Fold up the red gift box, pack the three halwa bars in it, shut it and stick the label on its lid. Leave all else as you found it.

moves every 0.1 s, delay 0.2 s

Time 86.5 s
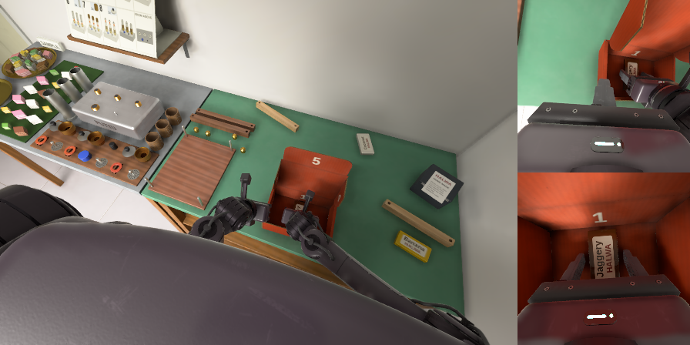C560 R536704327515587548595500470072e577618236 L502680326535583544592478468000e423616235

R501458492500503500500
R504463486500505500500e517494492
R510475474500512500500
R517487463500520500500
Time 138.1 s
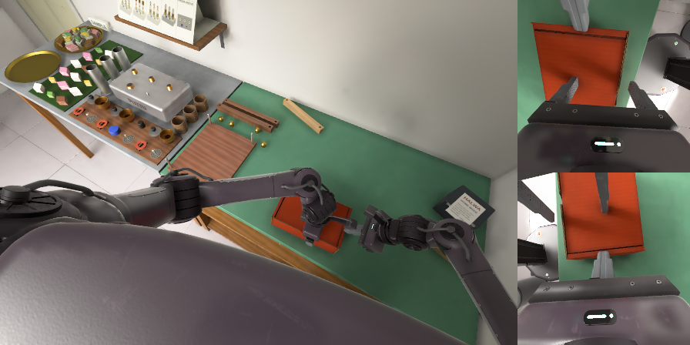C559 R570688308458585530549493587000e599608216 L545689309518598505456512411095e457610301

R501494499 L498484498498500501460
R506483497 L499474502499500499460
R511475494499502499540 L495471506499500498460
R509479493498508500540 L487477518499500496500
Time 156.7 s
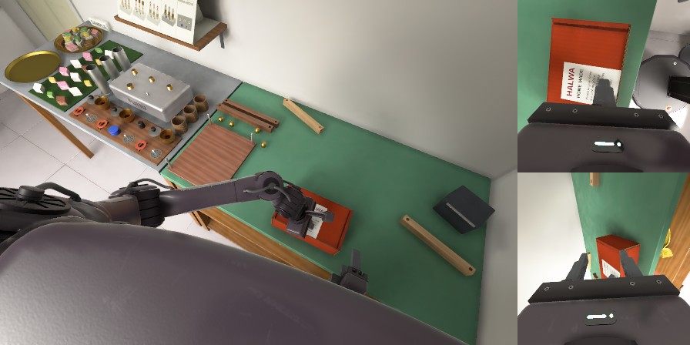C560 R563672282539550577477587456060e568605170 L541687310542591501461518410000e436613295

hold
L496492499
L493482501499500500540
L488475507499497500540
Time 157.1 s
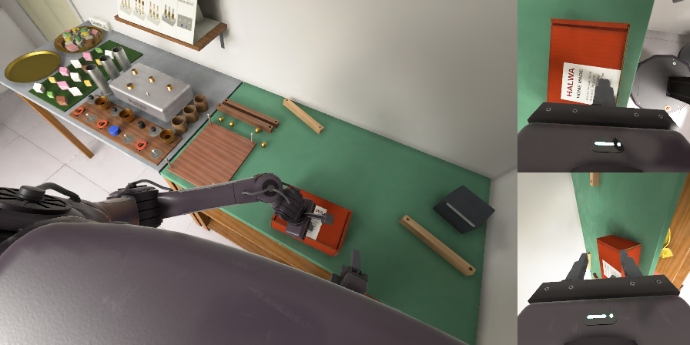C560 R563672282539550577477587456060e568605170 L540687309542591500461518410000e435613295

L480475512498492501540
L468478518496485501540
L458481523494479500540
L453483524494477501526
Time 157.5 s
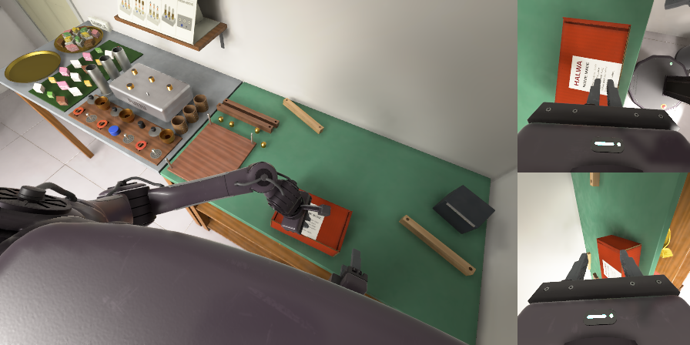C560 R563671282539550577477587456060e568605170 L533677313541591502469516406026e428611295

L455485523494478501500
L465488519495483501500
L477492513497489501500
L489496506499494500500
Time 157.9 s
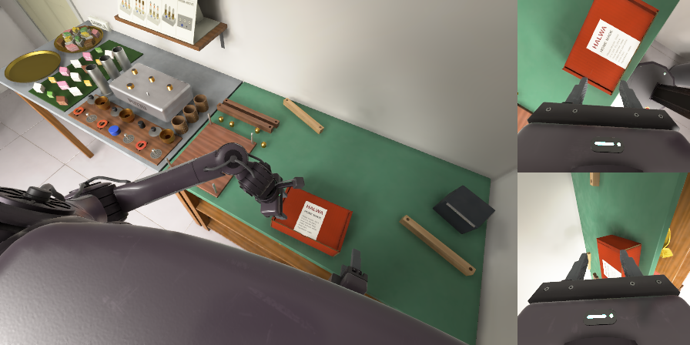C560 R563671282540550577477587456060e568605170 L514670324539592507502507400059e416607293

hold
L500499499500500500500
hold
hold
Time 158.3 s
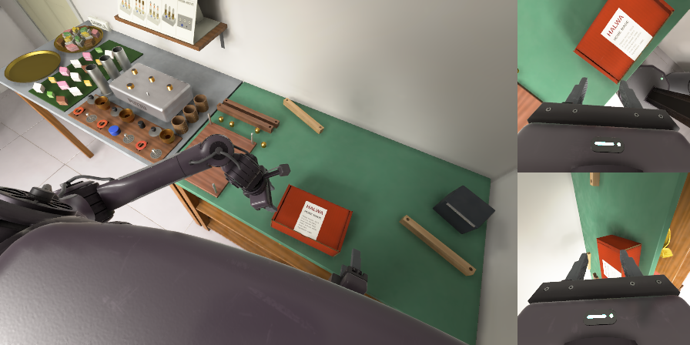C560 R563671282540550577477587456060e568605170 L510669326538592508509505401059e413606293

hold
hold
hold
hold
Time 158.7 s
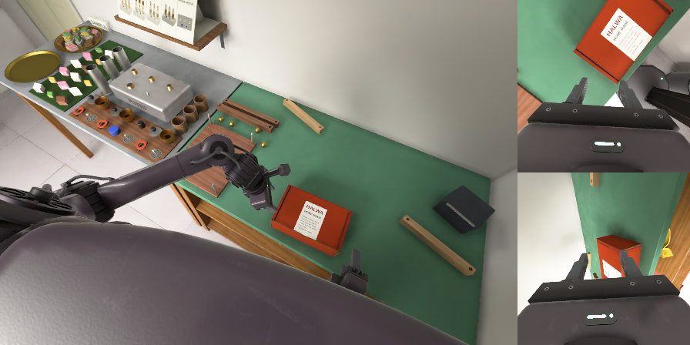C560 R563671282540550577477587456060e568605170 L510669326538592508509505401059e413606293

hold
hold
hold
hold
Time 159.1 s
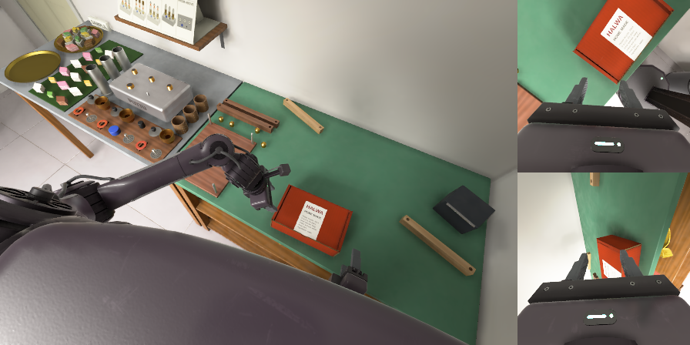C560 R563671282540550577477587456060e568605170 L510669326538592508509505401059e413606293

done
